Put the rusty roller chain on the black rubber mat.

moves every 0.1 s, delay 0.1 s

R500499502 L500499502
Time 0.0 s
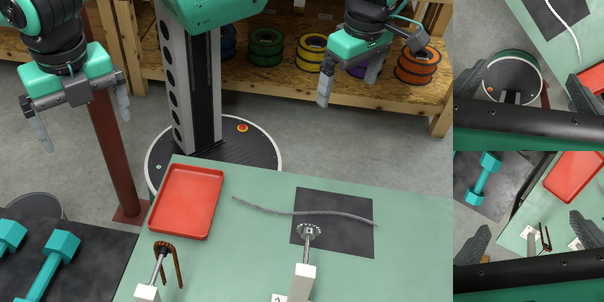C548 R449612361500600500584500554110e375578412 L557624398500600500416500446110e612581473

R501499501500501500500 L502499503
R502499500500503500495 L505499506
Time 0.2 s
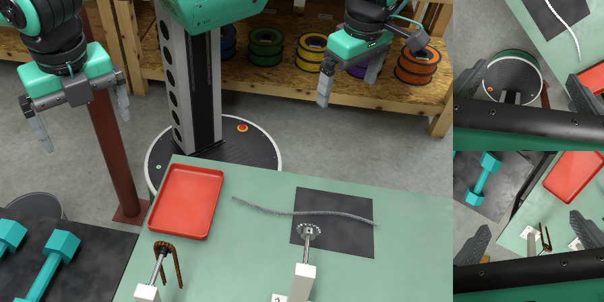C548 R449612360500600500585500553110e375578412 L558624398500600501416500446110e612581473

R504500498499507499500 L510499511
R506502497499512499493 L515499516
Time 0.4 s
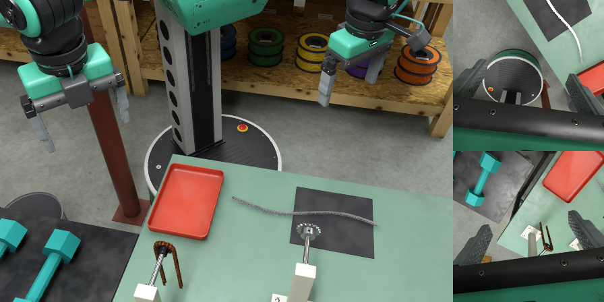C548 R449613360500600500587500550105e375577412 L559624400500600501416500446110e614581475

R508503496499516499500 L520499521
R509504494499518499494 L524499524
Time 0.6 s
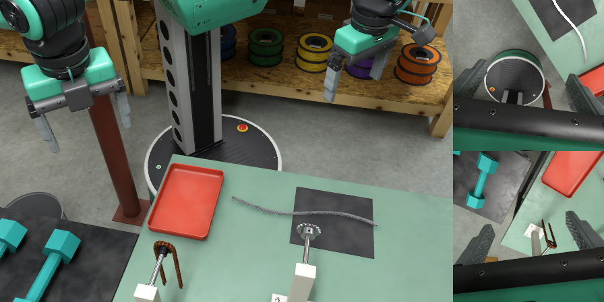C548 R451614359501600500592500539099e376577411 L563624404500600500416500446110e618581479

R509504493499519498500 L526499526
R509504493498520498495 L526499526e522501525
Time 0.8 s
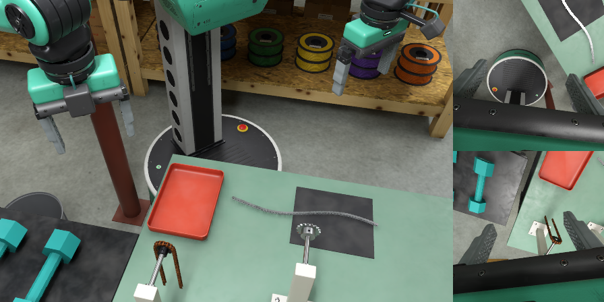C548 R453615357502600499596499526093e377576411 L569624409500600500416500446110e623582484

R509504493498520498500 L525499526e521500526
R510504493499520498494 L526499526
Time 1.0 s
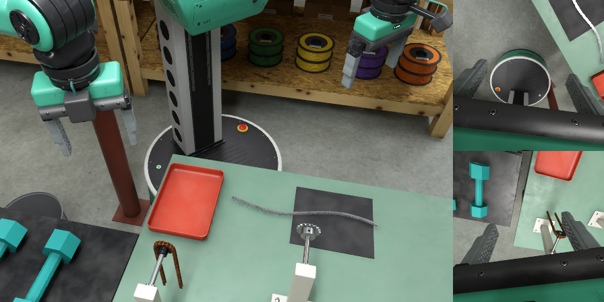C548 R454616355503600497599498512088e378576410 L574624414499600500416500446110e628582490

R510504493499519499500e509499492 L524500525
R510505493499519499495 L522500522
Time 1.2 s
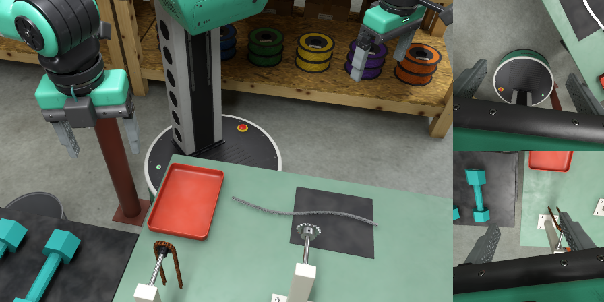C548 R457617353503600496600497498082e380575408 L579624419500600500416500446110e632583495

R509505492499520498500 L517499517
R509504492498520498494 L511499512
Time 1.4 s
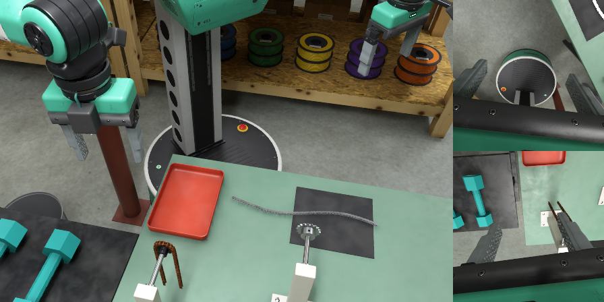C548 R459618351503600495598496483077e381575407 L583624423500600500416500446110e635583499

R509504493498520498500 L505499507
R509504493499520498495
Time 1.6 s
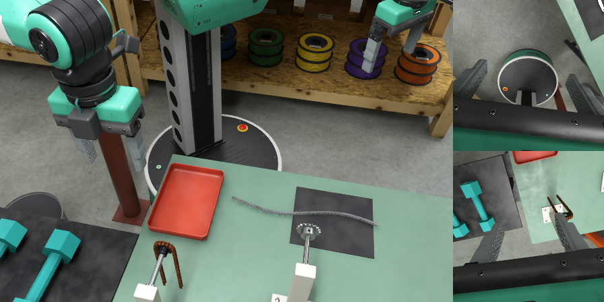C548 R460619350504600493595494469071e382575406 L584624424500600500416500446110e635583501

R509504493499520498500
R509505493499519499494
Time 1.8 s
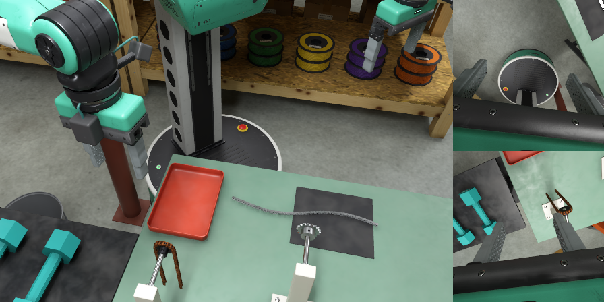C548 R462620348504600492589493455066e384574405 L584624424500600500416500446110e635583501

R509505493498519499500e511499492
R510504493498520498495e511500492
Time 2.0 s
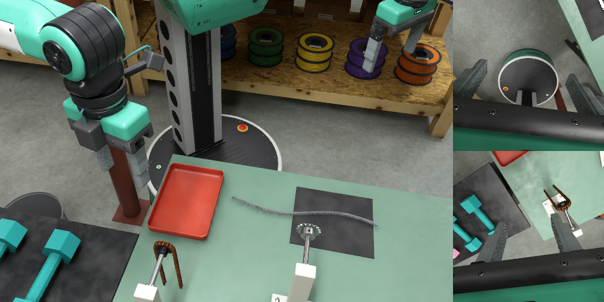C548 R464622346503600491582492444060e386574404 L584624424500600501416500446110e635583501

R509504493499520498500
R509503493499520498494
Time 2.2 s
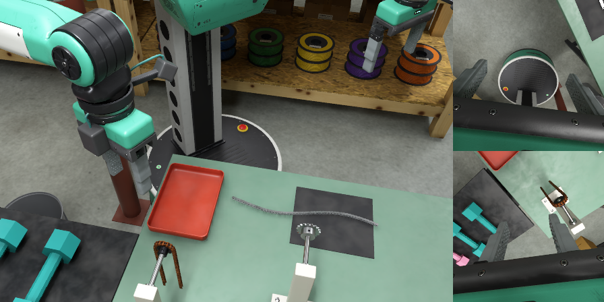C548 R466623344503599489573490432055e387574403 L584624424500600501416500446110e635583501

R509504493498520498500
R509504493498519498495
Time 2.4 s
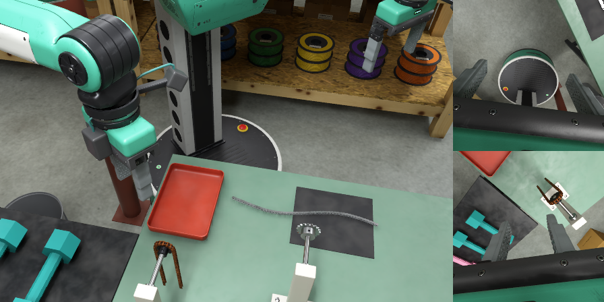C548 R468624342503599488562489422049e389573402 L584624424500600501416500446110e635583501

R509504493499519499500
R509504493499520499494
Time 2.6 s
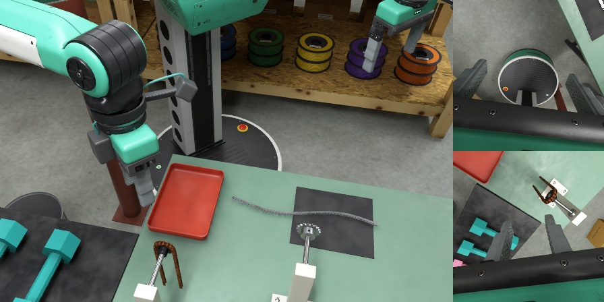C548 R470625340502599487550488414044e392573400 L584624424500600501416500446110e635583501

R509504493498520498500
R509504493498520498495e513494494
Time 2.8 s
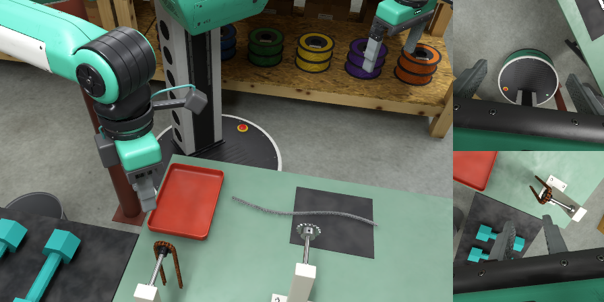C548 R471626339501599486537486408038e394572399 L584624424500600501416500446110e635583501

R509504493499520498500
R509504493499520499495
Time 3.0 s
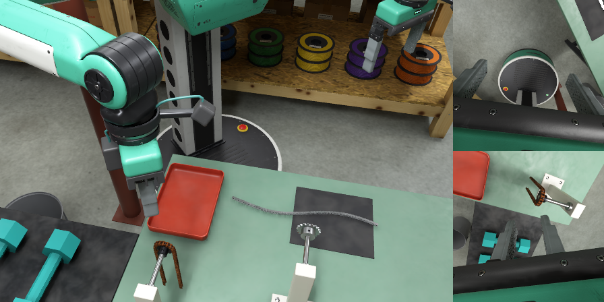C548 R473627337500599485523485404033e396571398 L584624424500600501416500446110e635583501

R509505493499520499500
R509504493498519498495
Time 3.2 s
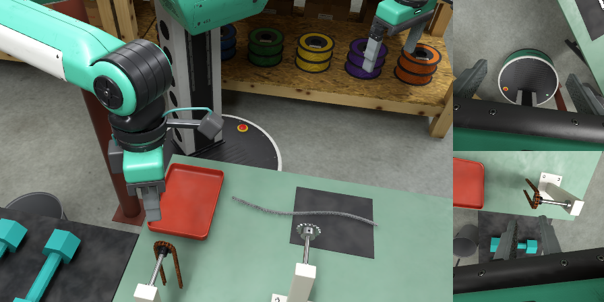C548 R475629335498599484508484402028e399570397 L584624424500600501416500446110e635583501

R508503494498518498500
R507503495499517499500
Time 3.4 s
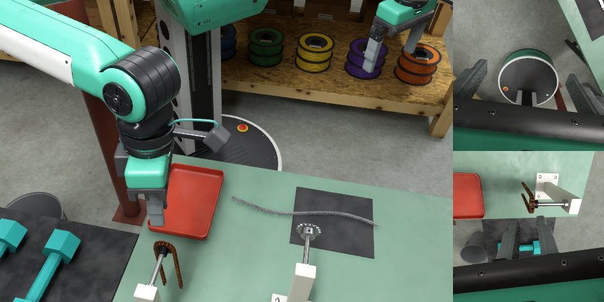C548 R477630333498599483495483402023e401570396 L584624424500600501416500446110e635583501

R506502496499514499500
R505501497499509499500
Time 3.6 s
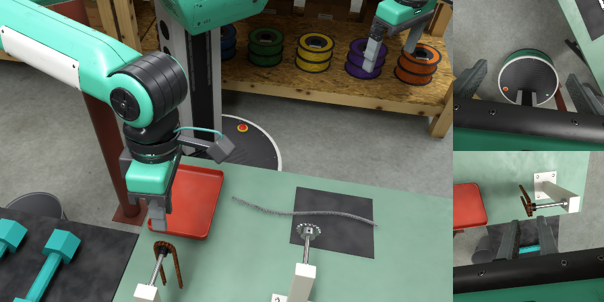C548 R478631332497599483484483403023e404569395 L584624424500600501416500446110e635583501

R502500499499505499500
hold
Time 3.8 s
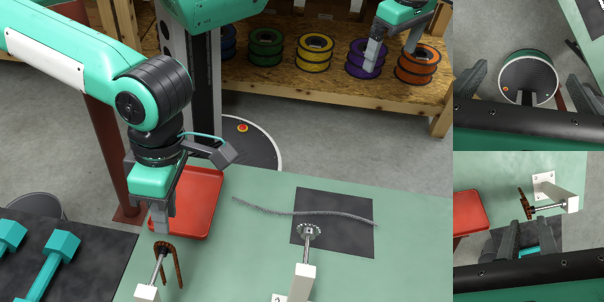C548 R479631331497598483480482404023e404569394 L584624424500600501416500446110e635583501

hold
hold
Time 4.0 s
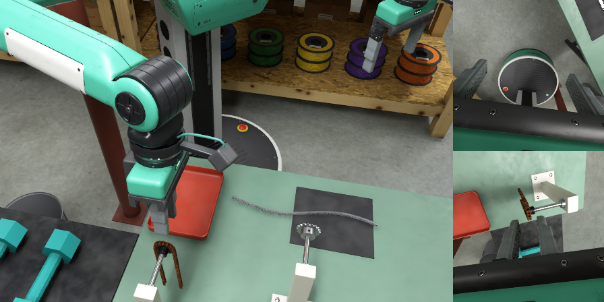C548 R479631331497598483480482404023e404569394 L584624424500600501416500446110e635583501

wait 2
L501499502
R501498503e505496499 L501498503
R501497503
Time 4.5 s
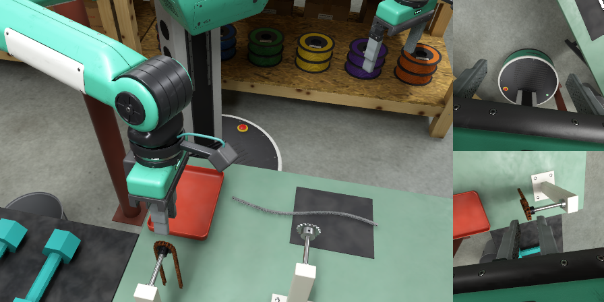C548 R479631331497598483480482404023e404569395 L584624424500600501416500446110e636583501

hold
hold
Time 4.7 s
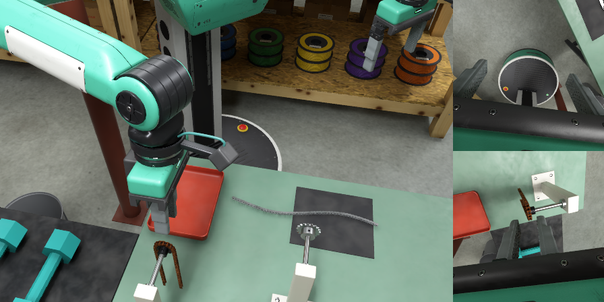C548 R479631332497598482480482404023e404568395 L585623425500600501416500446110e636583501

hold
R497507501501500500495
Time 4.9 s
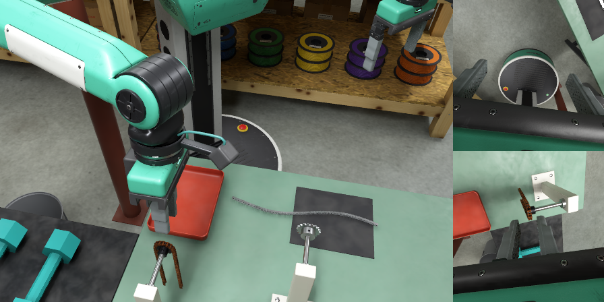C548 R479631332497598482480482404023e404568395 L585623425500600501416500446110e636583501

R495515500e500512496
R495520498e500518494
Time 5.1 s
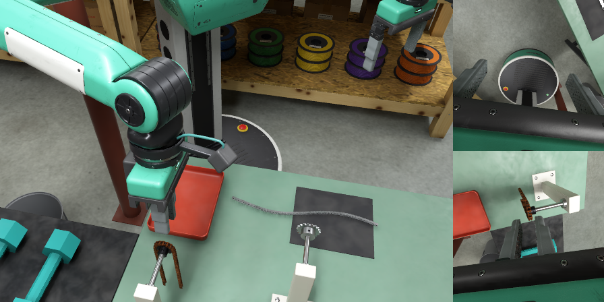C548 R478634331497599483480483404018e404570394 L585623425500600501416500446110e636583501

R495521497
R496519498
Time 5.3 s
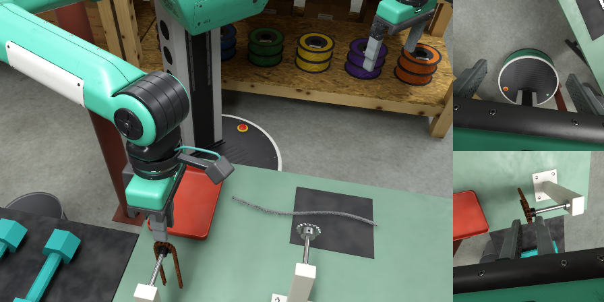C548 R477639331497599484480483404018e403574393 L585623425500600501416500446110e636583501

R498515499
R500510500
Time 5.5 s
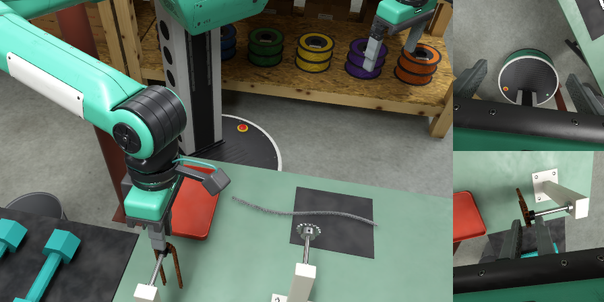C548 R476642330497599484480483404018e403575393 L584623425500600501416500446110e636583501

R500506500
hold
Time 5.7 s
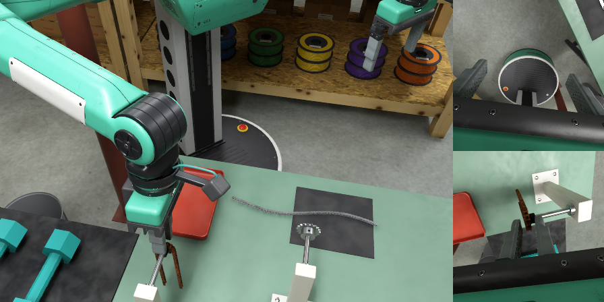C548 R476644330497599483480483404018e403576393 L585623425500600501416500446110e636583501

R500500501
R500499502500500500481
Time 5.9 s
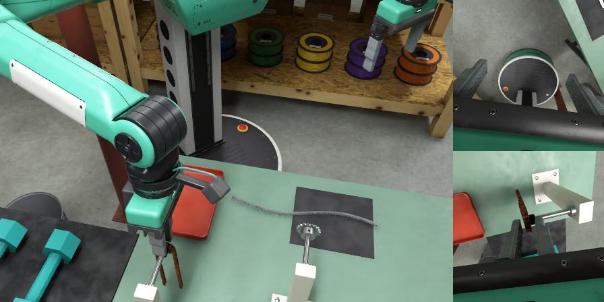C548 R476644330497599483480483404018e403576393 L585623425500600501416500446110e636583501

hold
hold
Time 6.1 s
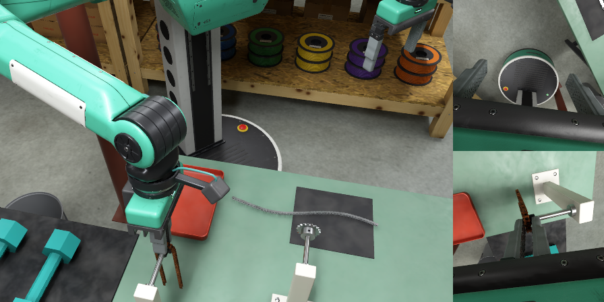C548 R476644330497599484480483404005e403576393 L585623425500600501416500446110e636583501

hold
hold
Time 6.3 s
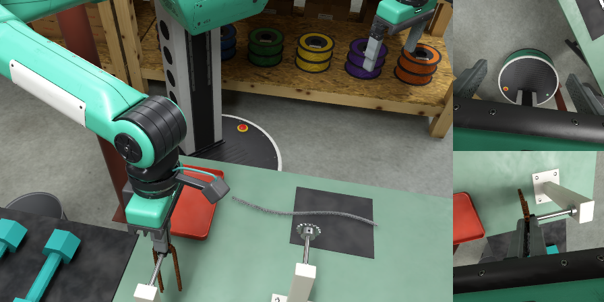C548 R476644330497599484480483404005e403576393 L585623425500600501416500446110e636583501

R501495501
R501491502
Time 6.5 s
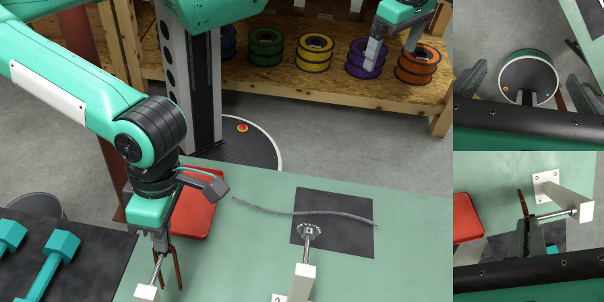C548 R476644330497599484480483404005e403576393 L584623425500600501416500446110e636583501

R501485506
R502482511
